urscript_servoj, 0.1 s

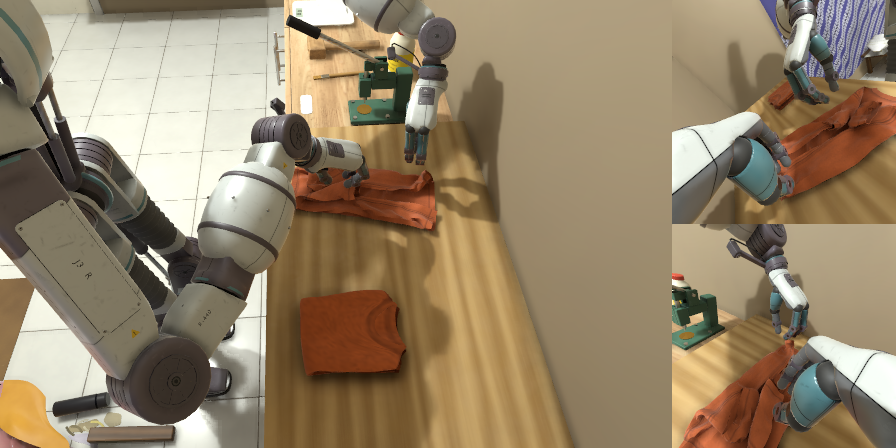R joints 33 35 -60 124 14 -74 69, 492 25 96, -3 26 -97, 100 9 0, 23, tips 21 36 153, 30 80 155, 6 80 154. L joints 80 36 -99 74 127 -55 -86, 678 100 89, 0 -9 -100, 23 97 -9, 14, tips 21 -41 153, 30 -76 154, 6 -76 154. Torso joints 568. Base. Camera 437 -731 922, 4 60 -80, 100 -7 0
servoj([0.5844, 0.6121, -1.0445, 2.1599, 0.2458, -1.2996, 1.2061]) # right
rq_move(206) # right
set_thumb([0.021, 0.036, 0.153]) # right
set_index([0.030, 0.080, 0.155]) # right
set_middle([0.006, 0.080, 0.154]) # right
servoj([1.3944, 0.6345, -1.7195, 1.2965, 2.2151, -0.9603, -1.4941]) # left
rq_move(225) # left
set_thumb([0.021, -0.041, 0.153]) # left
set_index([0.030, -0.076, 0.154]) # left
set_middle([0.006, -0.076, 0.154]) # left
set_torso([0.568])
set_base([0.000, 0.000, 0.0000])

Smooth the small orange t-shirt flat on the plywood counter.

servoj([0.5854, 0.6103, -1.0448, 2.1591, 0.2455, -1.3013, 1.2056]) # right
rq_move(203) # right
set_thumb([0.021, 0.035, 0.153]) # right
set_index([0.030, 0.081, 0.155]) # right
set_middle([0.006, 0.081, 0.154]) # right
servoj([1.3963, 0.6337, -1.7225, 1.2982, 2.2112, -0.9561, -1.4862]) # left
rq_move(226) # left
set_thumb([0.022, -0.042, 0.153]) # left
set_index([0.030, -0.075, 0.154]) # left
set_middle([0.006, -0.074, 0.154]) # left
